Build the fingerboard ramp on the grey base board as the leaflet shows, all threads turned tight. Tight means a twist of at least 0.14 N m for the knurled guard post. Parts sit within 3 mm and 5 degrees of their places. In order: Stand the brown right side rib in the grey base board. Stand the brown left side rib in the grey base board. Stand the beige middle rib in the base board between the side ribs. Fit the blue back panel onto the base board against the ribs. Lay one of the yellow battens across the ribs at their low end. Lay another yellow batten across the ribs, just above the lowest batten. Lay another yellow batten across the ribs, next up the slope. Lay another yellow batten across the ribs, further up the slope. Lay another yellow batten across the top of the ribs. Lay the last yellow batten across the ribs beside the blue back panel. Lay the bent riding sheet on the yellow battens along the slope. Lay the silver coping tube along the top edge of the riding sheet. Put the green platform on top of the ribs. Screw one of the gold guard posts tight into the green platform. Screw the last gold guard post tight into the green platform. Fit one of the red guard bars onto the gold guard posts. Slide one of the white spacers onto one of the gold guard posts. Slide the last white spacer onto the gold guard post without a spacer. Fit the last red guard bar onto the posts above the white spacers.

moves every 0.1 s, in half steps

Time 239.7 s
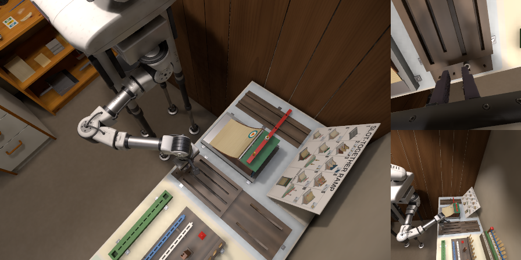C566 R467768321500600500431500427022e380709342

R449540489500486502500
R476520496
R494504499
hold
hold
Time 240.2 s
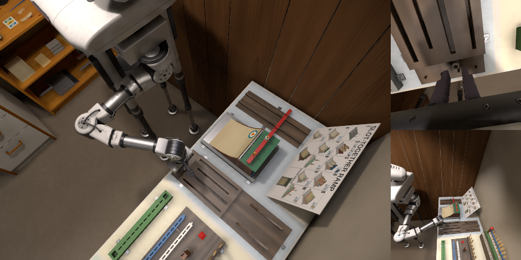C566 R462772320499600500435500424022e375711347

hold
R500520500
R500540500502500500500
R500548498e501530502
R500542498
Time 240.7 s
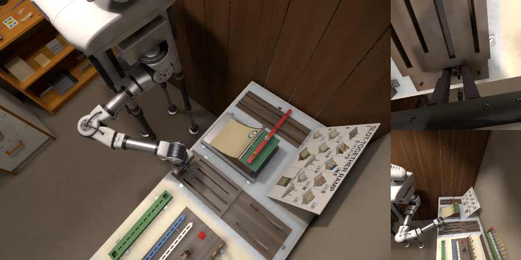C566 R462779320499600501435500424022e376714347

R500524500
hold
R500500500
R500500500500500500488
hold
hold
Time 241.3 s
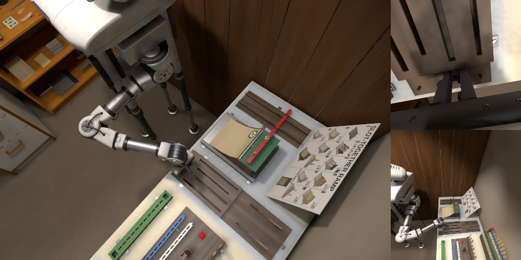C566 R462781320499600501435500424014e376716347

hold
hold
R500500500500500500495
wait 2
R512466501500504500500
R529432501500508500500
R555424503500516500500
R578436503500522500500
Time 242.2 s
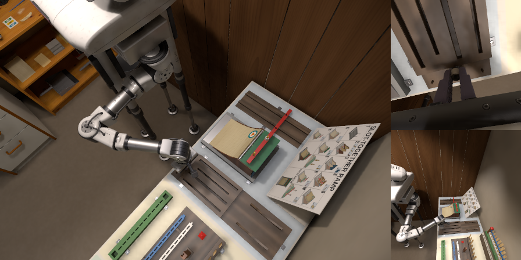C566 R468770321499600501430500429014e380711342

R590442504500526500500e576486436
R592444504500528500500e581484440
R594444505500528498500
R594444503500528498500
R592444502500528500500
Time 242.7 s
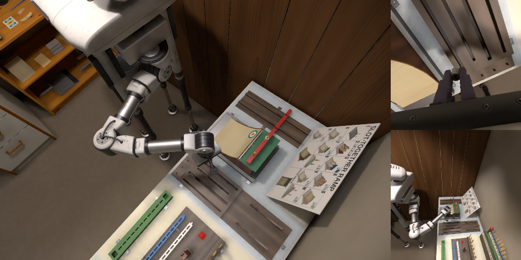C566 R493755322499600501414500448014e402705326

R592442502500528500500
R592442504500526500500
R592444504500526500500
R592444504498528500500
R592444502499528498500
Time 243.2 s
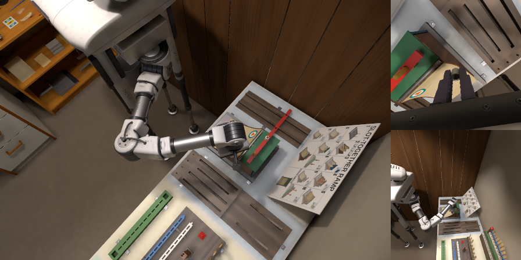C566 R517740323499600500404499472014e428694319

R592444502500528498500
R588450503500526500500e588454503
R569478505500520500500e564454508
R545506503498512500500e540476506
R521514499499506498500e516494502
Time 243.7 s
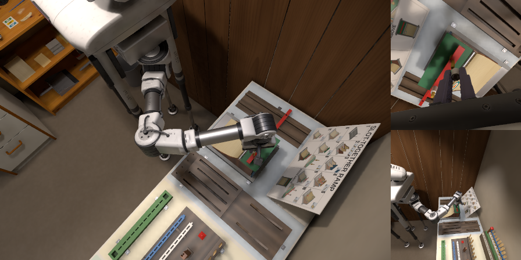C566 R537731324499600500400499492014e447684319

hold
hold
R500500500500500500500
hold
R498506500
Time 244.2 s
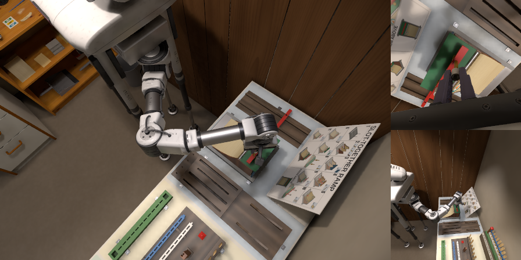C566 R538732324500600500400500493014e448684319

R498512500
R499516498
R500518498500500502500
R500512500
hold
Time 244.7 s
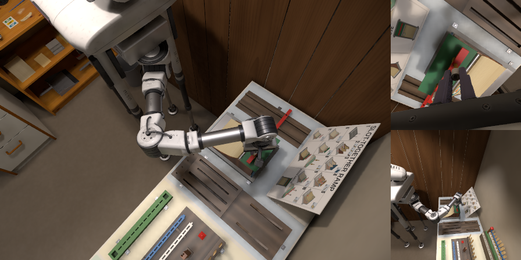C566 R538736324499600499400499493014e448686319

hold
R500516500
R500532500
R500536500
R500528500
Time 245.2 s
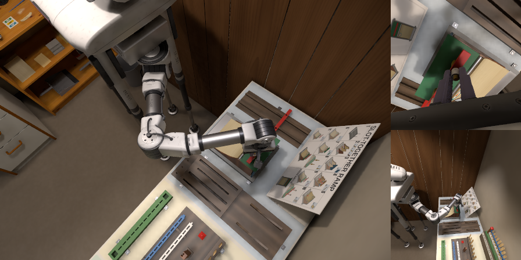C566 R538742324499600499400499493014e447688319

hold
R500504500
hold
hold
R500500500500500500510
R500500500500500500508
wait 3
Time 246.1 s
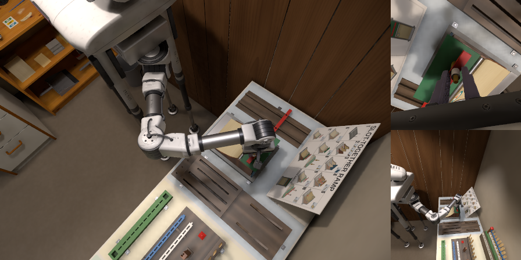C566 R538743324499600499400499493022e447689318

hold
R501480502
R505444505500502500500
R519424523500510500500
R538432547500520500503
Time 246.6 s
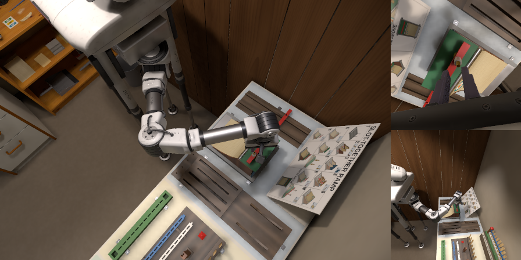C566 R540732327499600499400499498022e449684319

R555460567500528500500
R565494578500532500500
R568518583500534500500
R568530583500534500500
R568532583500534500500
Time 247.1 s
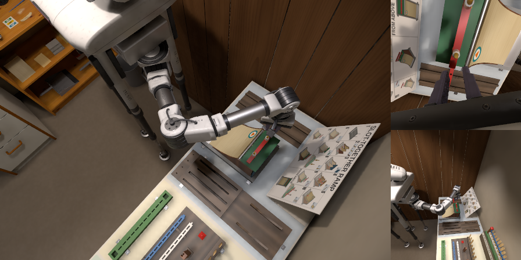C566 R557733348499600499404499528025e468680324

R568534583500534498500
R568534581500534498500
R567538579500534500500
R564546576500532500500
R557558570500528498500
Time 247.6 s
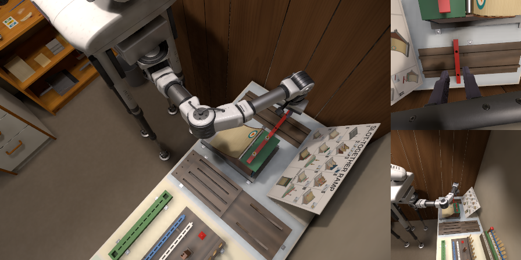C566 R575743369499600499417499555025e489683333

R544564556500522498500
R532564539500516500500
R522566526500512500500
R515568516500508498500
R510568511500504498500
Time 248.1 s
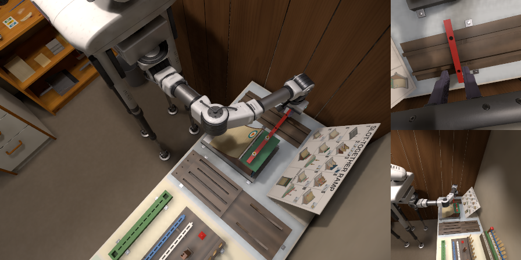C566 R581761377499600500424500565025e500692339

R505566505
R501552502
R500524500
hold
hold
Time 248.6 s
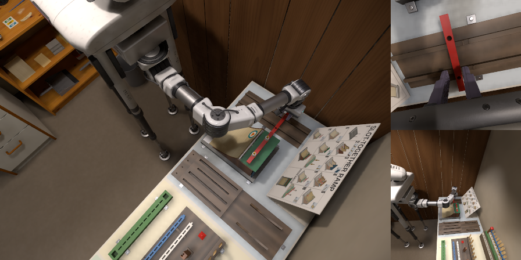C566 R582770378500600499424500565025e501697340

hold
R500524500500502500500
R498548500
R500554500
R500544500498500500500
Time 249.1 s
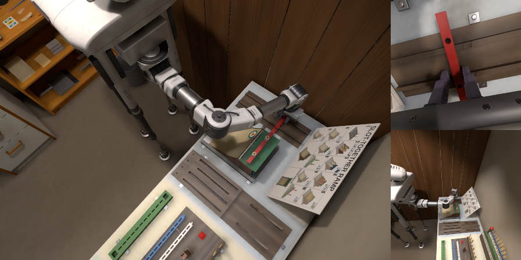C566 R582778378500600499425500566025e501701340

R500526500
hold
R500500500
R500498502500500500486
hold
R500500500
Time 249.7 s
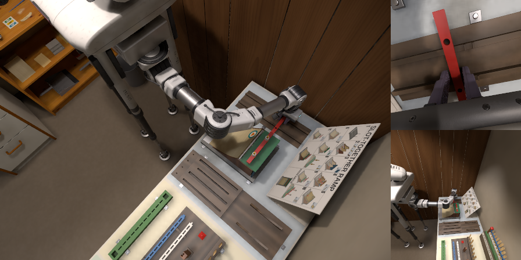C566 R582780378500600499425501566021e502702340

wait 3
R500500500500500500495
R500500500500500500504
hold
hold
R500464500
R500424500
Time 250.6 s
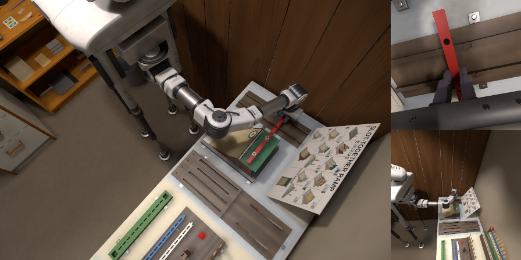C566 R582775378500600499425501566015e501701340

R500396500
R499390498
R495386495
R489388487
R476396471
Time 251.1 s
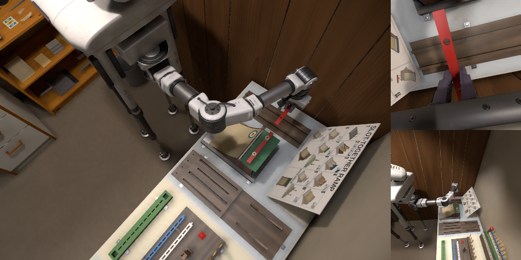C566 R580746376500600499425501566015e498686339

R462408453
R450428436
R441448423e430482460
R433466415
R429476412
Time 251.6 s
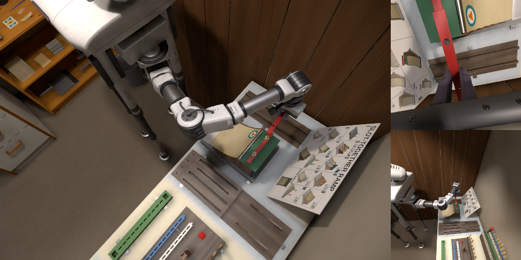C566 R565731357500600499425501566015e481678330

R429482412
R431484413
R435488416
R440500425
R459522451
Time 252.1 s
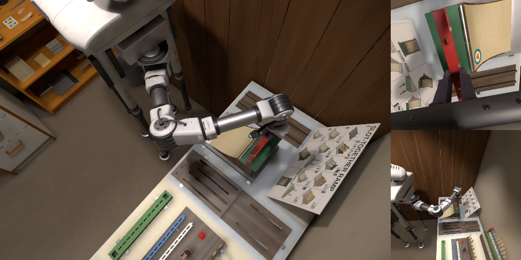C566 R548729336500600499425500566015e460678323

R480538474
R494530490
hold
hold
hold
hold
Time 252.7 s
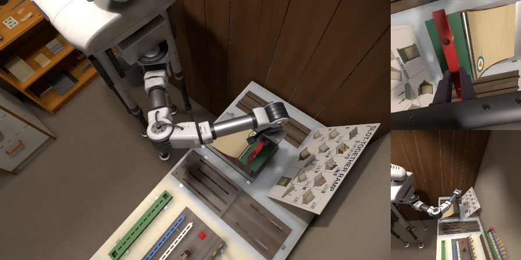C566 R547734334499600499425500566015e457680321

R502504500
R502510500500498500500
R502516500
R502518500
R500512500
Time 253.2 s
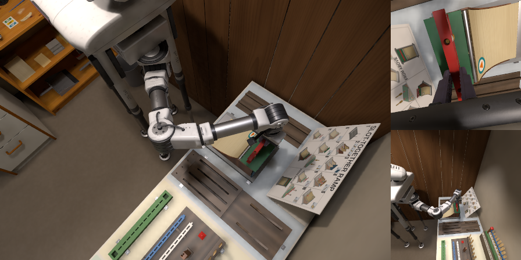C566 R547736334499600499424500565015e458681321

hold
hold
R500500500
hold
R500508500
R500514500
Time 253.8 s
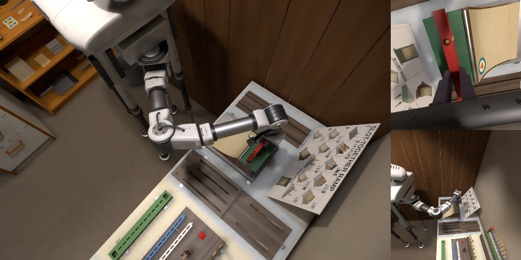C566 R547738334499600499424500565015e457682321

R500512500
hold
hold
R500500500500500500510
R500500500500500500508
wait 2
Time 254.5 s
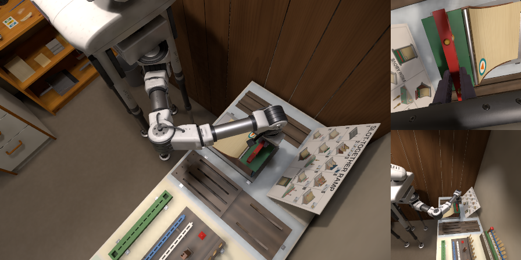C566 R547739334499600499424500565015e457683321

hold
hold
hold
hold
R500474500
R499448504
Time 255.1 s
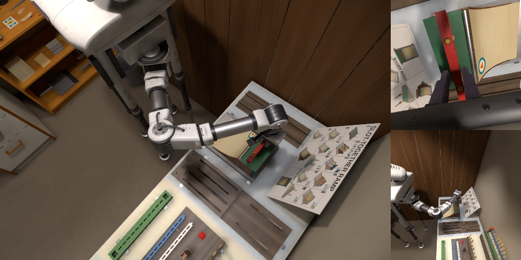C566 R547735334499600499424500565023e457682321

R492434515
R484434529500500500540
R471444548500500500540
R463454565500500500540
R459460572502500500540
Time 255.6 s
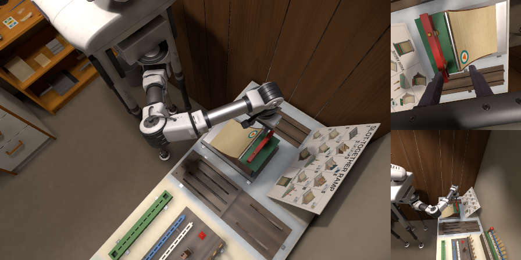C566 R541720346500600499424501565054e454673323

R461464573501500502533
R466470564
R471476550
R483486529
R495494511
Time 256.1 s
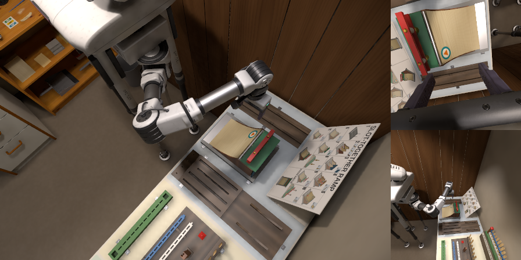C566 R533714358499600499424500565080e450668324

hold
hold
hold
hold
hold
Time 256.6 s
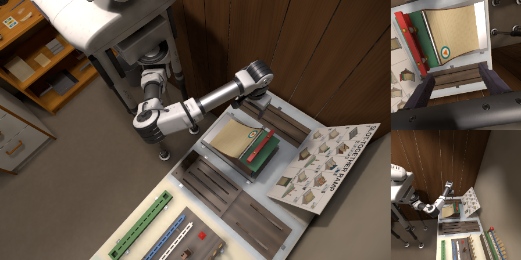C566 R533714358499600499424499565080e451668325

hold
hold
hold
hold
hold
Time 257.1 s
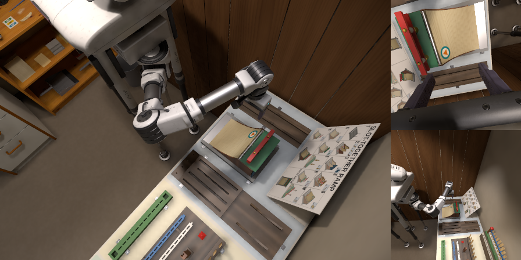C566 R533714358499600499424499565080e451668325

done
